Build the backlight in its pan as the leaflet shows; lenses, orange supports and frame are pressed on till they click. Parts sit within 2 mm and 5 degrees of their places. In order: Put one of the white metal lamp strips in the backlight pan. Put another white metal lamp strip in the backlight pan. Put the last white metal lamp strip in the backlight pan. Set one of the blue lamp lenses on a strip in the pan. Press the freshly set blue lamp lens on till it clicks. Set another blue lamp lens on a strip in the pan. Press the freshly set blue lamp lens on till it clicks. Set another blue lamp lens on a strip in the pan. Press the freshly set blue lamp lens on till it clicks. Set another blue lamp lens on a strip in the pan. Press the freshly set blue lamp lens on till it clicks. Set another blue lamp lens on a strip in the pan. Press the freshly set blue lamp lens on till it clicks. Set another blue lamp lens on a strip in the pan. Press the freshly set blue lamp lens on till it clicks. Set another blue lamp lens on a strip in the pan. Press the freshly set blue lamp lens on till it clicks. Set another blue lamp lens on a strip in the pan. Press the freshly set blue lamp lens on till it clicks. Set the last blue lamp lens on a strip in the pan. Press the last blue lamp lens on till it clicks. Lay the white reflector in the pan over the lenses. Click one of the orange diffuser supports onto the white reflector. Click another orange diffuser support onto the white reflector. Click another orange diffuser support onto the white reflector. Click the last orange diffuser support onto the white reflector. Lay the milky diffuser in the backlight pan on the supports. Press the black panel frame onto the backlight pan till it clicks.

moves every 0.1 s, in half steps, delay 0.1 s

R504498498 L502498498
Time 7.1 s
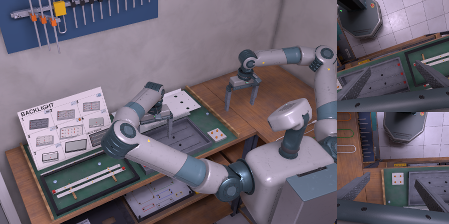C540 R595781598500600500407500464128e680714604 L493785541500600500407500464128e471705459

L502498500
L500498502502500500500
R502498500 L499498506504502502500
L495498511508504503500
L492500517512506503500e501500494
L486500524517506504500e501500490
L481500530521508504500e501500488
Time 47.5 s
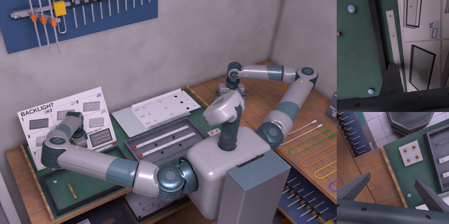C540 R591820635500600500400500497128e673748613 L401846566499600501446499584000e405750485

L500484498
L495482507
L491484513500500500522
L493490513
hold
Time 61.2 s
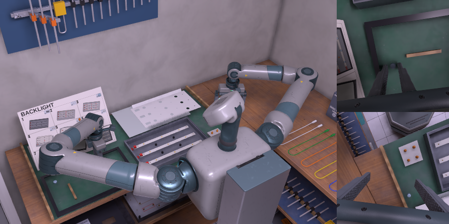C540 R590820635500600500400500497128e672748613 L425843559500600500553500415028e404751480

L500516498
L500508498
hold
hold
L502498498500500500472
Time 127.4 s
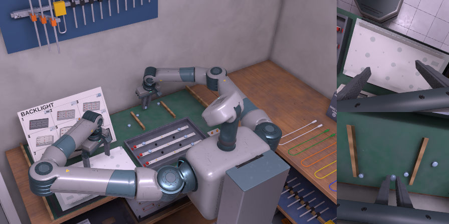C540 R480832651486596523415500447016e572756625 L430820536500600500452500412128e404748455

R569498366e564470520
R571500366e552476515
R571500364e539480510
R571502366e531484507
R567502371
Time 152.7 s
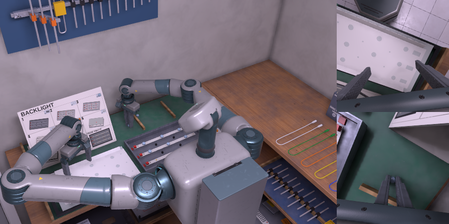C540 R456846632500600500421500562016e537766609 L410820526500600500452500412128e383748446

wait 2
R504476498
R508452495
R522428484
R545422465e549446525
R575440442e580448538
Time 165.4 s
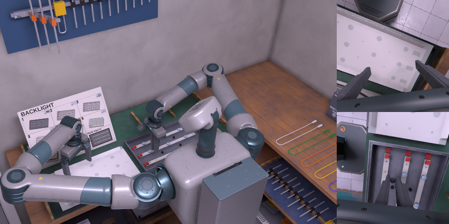C540 R495835570500600501447499585016e561750619 L410820526500600500452500412128e383748446

R511546471
R507536487
hold
hold
hold
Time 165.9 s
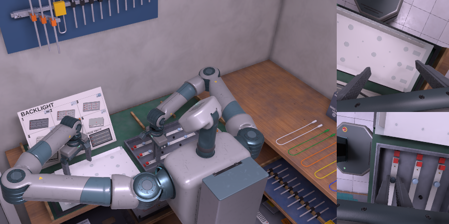C540 R496841566500600500447500585016e560754619 L410820527500600500452500412128e383748446

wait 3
R502498500
R500498500
hold
hold
R502500500
hold
hold
R502506498
R500512498
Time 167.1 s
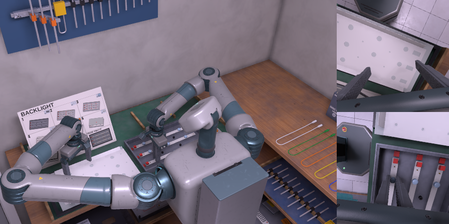C540 R496841567500600500447500585016e559755619 L410820526500600500452500412128e383748446

R500512496
R500508498500500502510
R502502498500500502507
R502500500
hold
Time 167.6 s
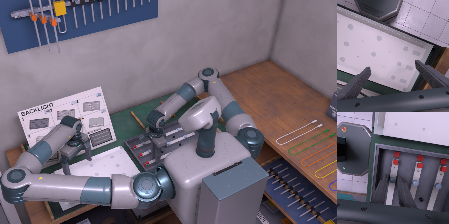C540 R495843566500600500447500585023e559756619 L410820526500600500452500412128e383748446

hold
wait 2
R504486500e500486498
R504474500
R504474502
R504482500
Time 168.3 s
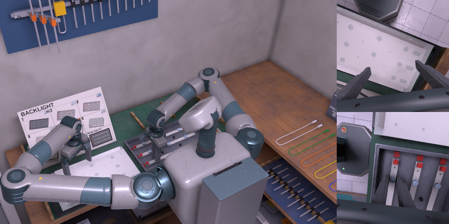C540 R495841566500600500447500585023e559754619 L410820526500600500452500412128e383748446

hold
hold
hold
R502498500500500500477
hold
hold
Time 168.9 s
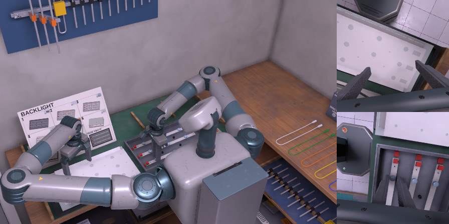C540 R495840566500600500447500585008e560753619 L409820526500600500452500412128e383748446

hold
R504504500
R504512500
R504518498
R502520498
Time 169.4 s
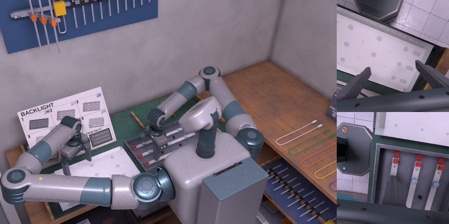C540 R496841567500600500447500585000e560754619 L410820526500600500452500412128e383748446

R502522500
R502522500
hold
hold
R502504498
R502486498
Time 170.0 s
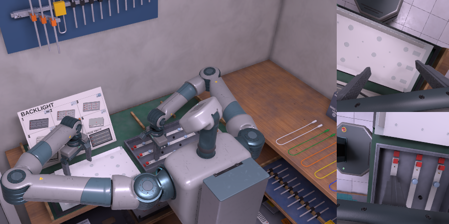C540 R496841567500600500447500585000e560754619 L410820526500600500452500412128e383748446

R502458498
R502430498
R504424498
R506436497
R504460500
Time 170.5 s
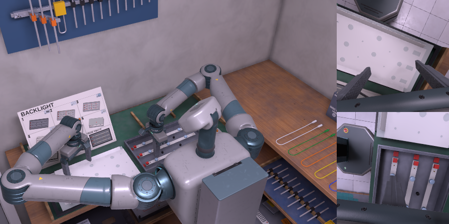C540 R495832566500600500447500585000e561748618 L410820526500600500452500412128e383748446

hold
hold
hold
hold
hold
B494496500
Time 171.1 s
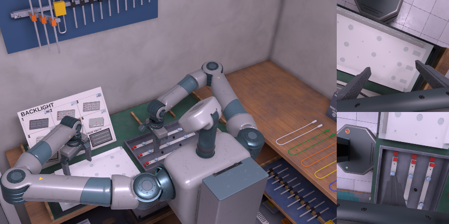C540 R496829566500600500447500585000e561746618 L410820526500600500452500412128e383748446

B483489500
B470481500
B460475500
B452470500
B449467500
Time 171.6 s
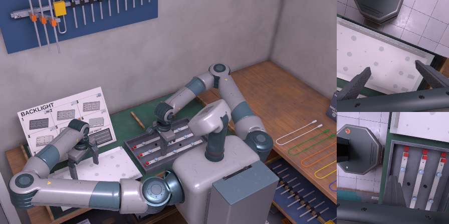C540 R510828559500600500447500585000e579746609 L424820519500600500452500412128e401748437

B448467500
B451469500
B457473500
B466478500
B477485500
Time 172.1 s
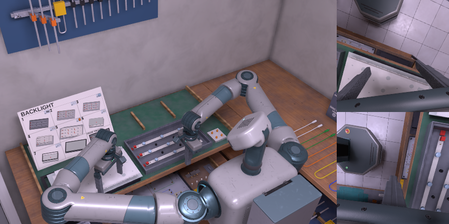C540 R538828546500600500447500585000e604746597 L452819506500600500452500412128e427748425

B489493500
hold
hold
hold
hold
